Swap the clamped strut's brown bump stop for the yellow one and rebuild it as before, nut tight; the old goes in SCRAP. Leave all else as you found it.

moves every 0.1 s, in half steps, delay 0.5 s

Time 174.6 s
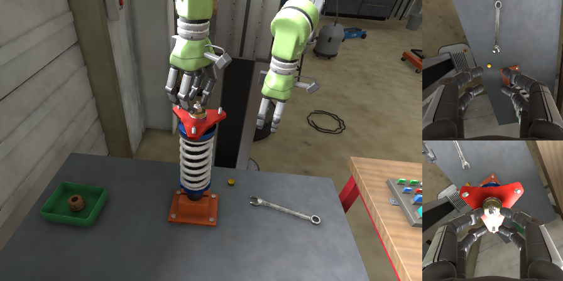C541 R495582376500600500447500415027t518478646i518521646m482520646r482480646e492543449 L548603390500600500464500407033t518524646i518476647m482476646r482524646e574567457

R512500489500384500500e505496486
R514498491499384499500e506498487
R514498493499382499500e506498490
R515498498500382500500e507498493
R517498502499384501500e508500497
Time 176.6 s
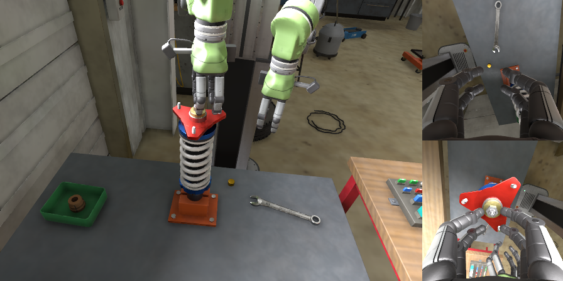C541 R504582375500600500478500597027t518478646i518521646m482521646r482479646e495539449 L548603390500600500464500407033t518524646i518476647m482476646r482524646e574567457

Rt500504500i500496500m500496500r500505500
Rt500499500i500496500m500495500r500505500
Ri500496500r500505500
Ri500495500m500496500
Rt500507498i500492497m500493497r500507497
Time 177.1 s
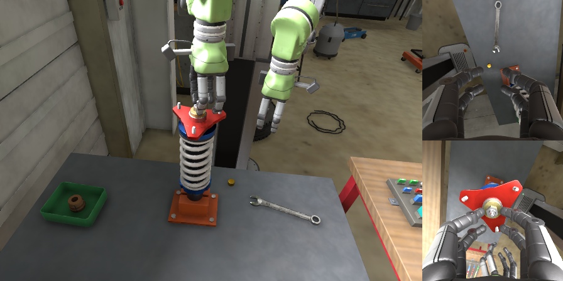C541 R504582375500600500476500597023t518481646i518520646m482519646r482481646e495539449 L548603390500600500464500407033t518524646i518476647m482476646r482524646e574567457

R500500503500504500500t500513495i500485493m500486493r500514493
R501500499500522500500i500484492m500486493r500514493
R501498496500544500500t501513496m500490496r500510496
R499498492500576500500t501513496i500483493
R498498487499602499500
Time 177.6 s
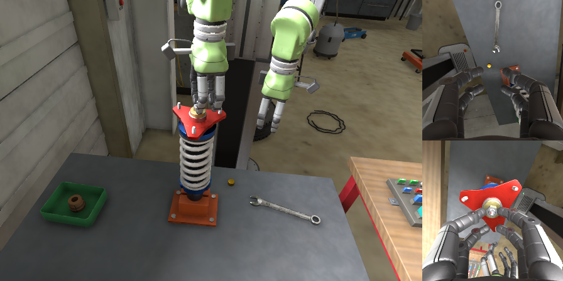C541 R504582375500600500477500597017t518482646i518515647m482512646r482488646e495538449 L548603390500600500464500407033t518524646i518476647m482476646r482524646e574567457

R493498486500616500500t500514494i500482492m500490495r500510495e497508479
R489498488500618500500i500481492e496498483
R488498489500618500500i500480491m500489494r500511494e495494488
R485498492500618500500m500489495e494498489
R483498495500618500500e492498491
